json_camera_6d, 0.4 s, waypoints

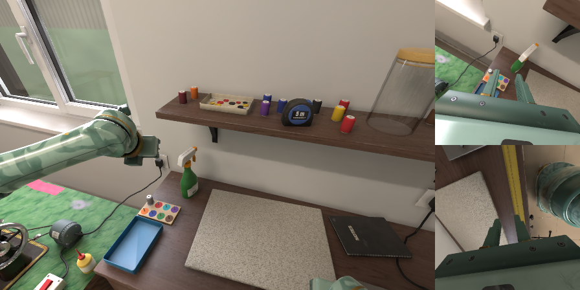R 199 371 416, 6 67 74, -29 72 -63, 29. L -204 28 578, 0 24 97, 100 0 0, 34. Base. Head 18 34. Camera 1476, 0 -83 -56
{"right": {"position": [0.199, 0.371, 0.416], "rotation": [0.954, 0.178, -0.243, -0.294, 0.718, -0.631], "gripper": 0.029}, "left": {"position": [-0.204, 0.028, 0.578], "rotation": [0.000, -0.971, 0.238, 1.000, 0.000, 0.002], "gripper": 0.034}, "base": [0.000, 0.000, 0.000], "head": [0.314, 0.594]}

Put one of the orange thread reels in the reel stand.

{"right": {"position": [0.199, 0.371, 0.416], "rotation": [0.954, 0.178, -0.242, -0.294, 0.718, -0.631], "gripper": 0.029}, "left": {"position": [-0.157, -0.103, 0.501], "rotation": [0.169, -0.960, 0.222, 0.973, 0.126, -0.195], "gripper": 0.034}, "base": [0.000, 0.000, 0.000], "head": [0.314, 0.596]}
